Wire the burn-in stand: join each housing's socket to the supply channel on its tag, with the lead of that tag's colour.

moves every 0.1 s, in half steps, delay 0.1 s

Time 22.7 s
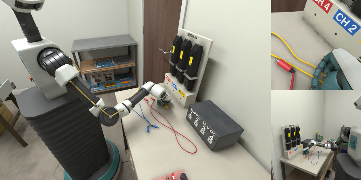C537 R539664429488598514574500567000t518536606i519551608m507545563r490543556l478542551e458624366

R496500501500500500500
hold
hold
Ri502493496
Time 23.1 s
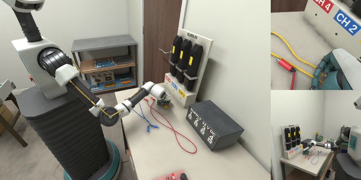C537 R539664429489598514574499567000t518536606i519551608m507545563r490543556l478542551e458624366

R498500496500496500500
R496500486500488500500
R498498472500478500500
R499498464500470500500i496495497
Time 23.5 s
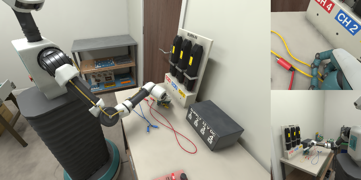C537 R539664428488598513571499571000t519536606i524550608m506545563r490543556l478542551e458623365

R501498462500466500500
R502498466500466500500i498494496
R502500467498466500500
R502500467498464500500
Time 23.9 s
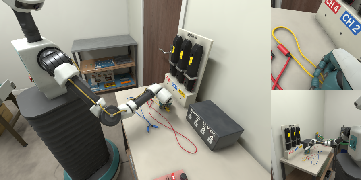C537 R539664420485598510553499585000t518536606i520551608m507545563r490543556l478542551e462617360

R502498469500464500500
R502498471500468500500
R501498474500470500500
R501498478498476500500
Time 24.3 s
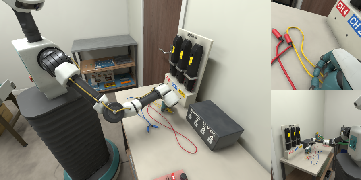C537 R540664414483598506531499595000t518536606i521551608m507545563r490543556l478542551e467613361

R500498484498482500500
R499498492500490500500
hold
hold
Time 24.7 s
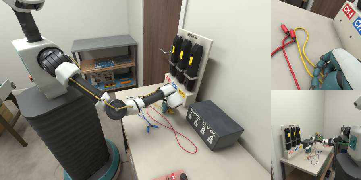C537 R540664412483598505521499598000t518536606i521551608m507545563r490543556l478542551e470611364

R496490501
R498484498
R498482488
R501484476t500505498i500495497
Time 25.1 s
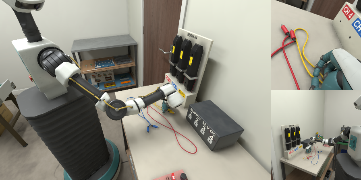C537 R540663411482598505521499598000t518536606i521551608m507545563r490543556l478542551e470611364

R503490461t500503499i500496498m500500501r500499501l500500501
R502496455m500500502r500499502l501499502
R503500457m500499503r500499502
R502500466r500499502l501499502
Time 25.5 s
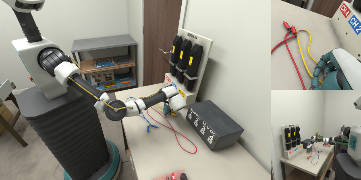C537 R541662403483598504521499598000t518536607i520551608m506545564r490542557l478541552e470608359

R500498482
Rt500504498m500500501
hold
hold
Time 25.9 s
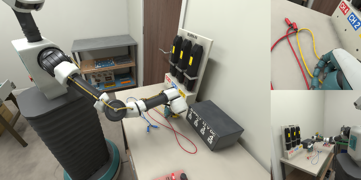C537 R542662400483598505521499598000t518536607i520551608m506544566r490541559l479540553e470606358

hold
R482496498
R465496496
R457496495
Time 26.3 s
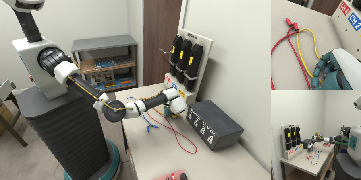C537 R540662400483598504521499598000t518536607i520551608m506544567r490541559l479540553e470606356

R463496497
R478496499
hold
hold
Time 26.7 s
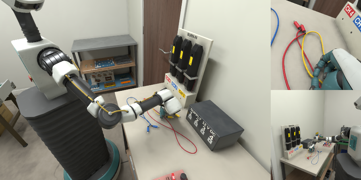C537 R534662399483598504521499598000t518536607i520551608m506544567r490541559l479540553e466604347

hold
hold
hold
Rt500503498i500497497m500500501r500500501l500500501
Rt500500499i499502499m500500503r500500502l500500502
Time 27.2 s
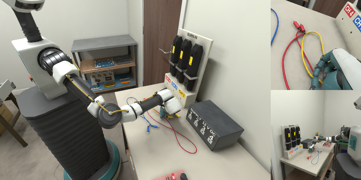C537 R535662399483598504521499598000t518536607i520551608m506544567r490541559l479540553e466604347

Rt500495500i498511500m500500506r500499505l500500503
Rt500491500i498515500m500500506r500499505l500500503
Ri498512500r500499505l500500503
Rm500500502r500500502
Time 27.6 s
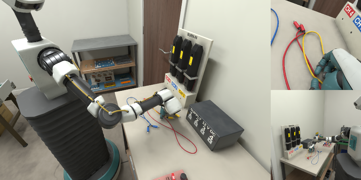C537 R535662399483598504521499598006t518532606i519561608m506544572r490540564l478540557e466604347

Rr500500501
Rl500499501
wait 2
R496486501496504502500l501500501
R496476501493510507500
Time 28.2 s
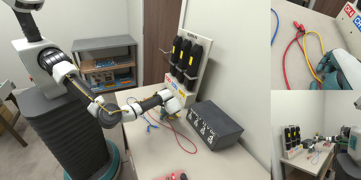C537 R535662399482598504521499598013t518527606i517566608m506544574r490540566l478539559e466604347

R498474500489518511500
R500482502488526514500
R500486502486530516500
R498488502486532516500
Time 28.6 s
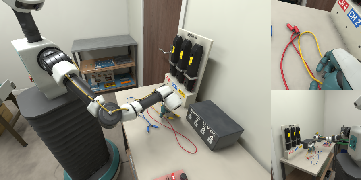C537 R534658399475597500534509593013t518527606i517566608m506544574r490540566l479539560e466602346

R498488500486534516500
R500488498486534516500
R502486500486534514500
R502488500486534514500
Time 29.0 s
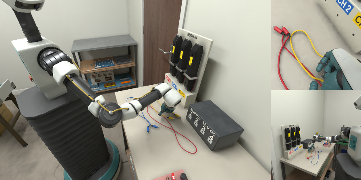C537 R534656399463593498554523581013t518527606i517566608m506544574r490540566l479539560e467603347

R502488502485534512500
R502490500485536512500
R504490499485536512500
R504490499487534510500
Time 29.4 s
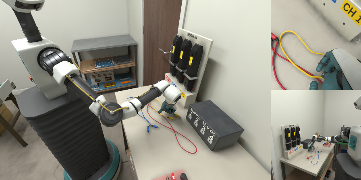C537 R535654398455589499569536563013t518527606i517566608m506544574r490540566l479539560e467605350

R504490501487534510500
R504490501487536508500
R506492501487536508500
R506492499487536508500
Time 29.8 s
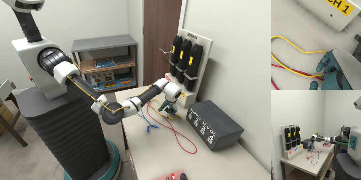C537 R536653398449586504580545540013t518527606i517566608m506544574r490540566l479539560e468607353

R506494499487536506500
R506494499487538506500
R506494501486538504500
R506494499486538504500
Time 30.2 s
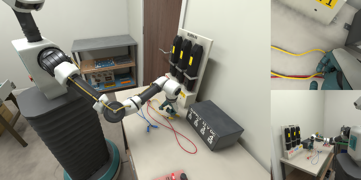C537 R538652399447584510585552514013t518527606i517566608m506544574r490540566l479539560e468609358

R504496501486536502500
R506496499488536502500
R506496501488538500500
R506494499488538500500
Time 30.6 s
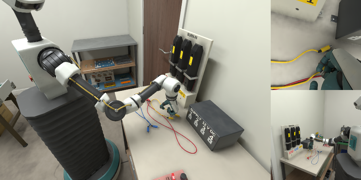C537 R540652399449585516584553487013t518527606i517566608m506544574r490540566l479539560e469611363

R504496501488536500500
R506496499488536498500
R506496501487536496500
R506496501487538496500
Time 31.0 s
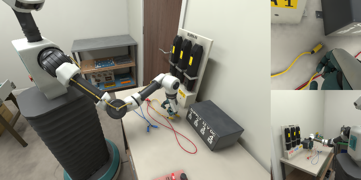C537 R542652399455587522577550461013t518527606i517566608m506544574r490540566l479539560e469613368

R504496501487538496500
R504498499487536494500
R504498501487536492500
R506498501489536489500
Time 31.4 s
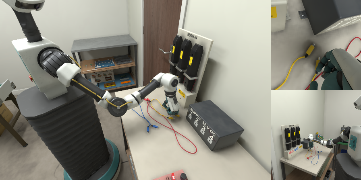C537 R544652399465590524566542438013t518527606i517566608m506544574r490540566l479539560e469615374

R504498501489536489500
R504498499489536489500
R506496501489536489500
R506498501488534487500
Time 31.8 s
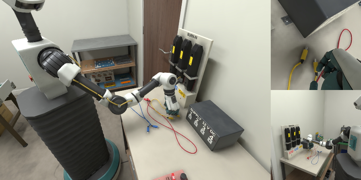C537 R546652399478594525550532420013t518527606i517566608m506544574r490540566l479539560e469617380

R504498501488534485500
R504498501488534485500
R504498501488534483500
R504500501488534483500
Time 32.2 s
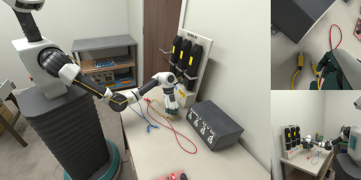C537 R548653399493598520531521407013t518527606i517566608m506544574r490540566l479539560e468618386

R504498501490534481500
R506498501489532479500
R506500501489532479500
R504500501489532479500
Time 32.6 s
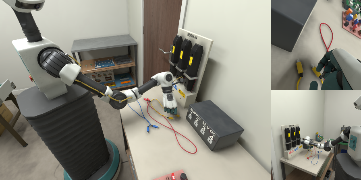C537 R551654399510599512510511401013t518527606i517566608m506544574r490540566l479539560e468619392

R504498503489530477500
R504498501489530477500
R506498501489528475500
R506498501491528475500
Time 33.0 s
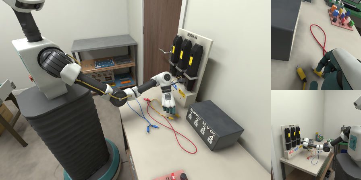C537 R553654399527596500489503401013t518527606i517566608m506544574r490540566l479539560e467619398

R504500501491526475500
R504500501491522479500
R502498502494516483500
R500496502496512484500
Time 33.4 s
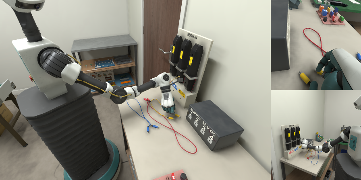C537 R555654399541590489473500404013t518527606i517566608m506544574r490540566l479540560e466618403

R498498500497508490500
R498498498
hold
hold
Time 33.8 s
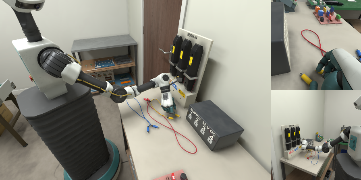C537 R556654399546588485468500405013t518527606i517566608m506544574r490540566l479539560e466618405

hold
R508508501500502500500
R518522502500504500500
R522530501
R516532500500504500500
